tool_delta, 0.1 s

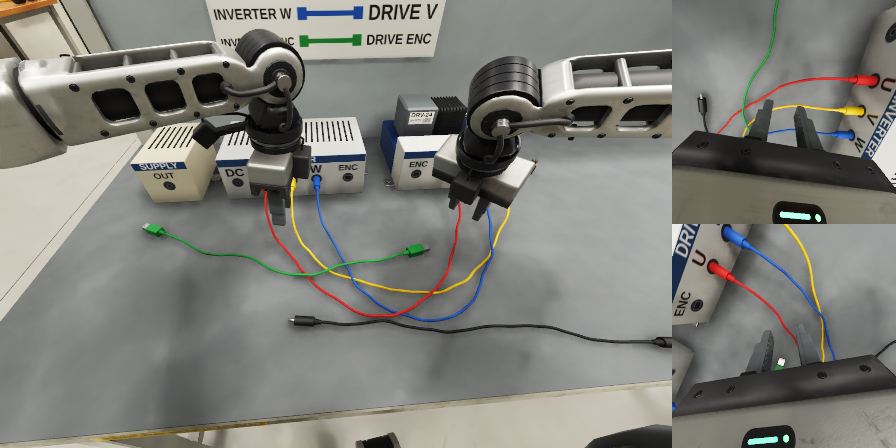R 217 309 339, 23 94 26, 74 0 -67, 31. L -88 304 327, -8 100 1, 8 0 100, 31. Base. Head -11 46. Camera 389, 0 72 70, 100 0 0

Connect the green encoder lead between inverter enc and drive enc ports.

R483492499496499511500 L554501503500506507500 B500500500
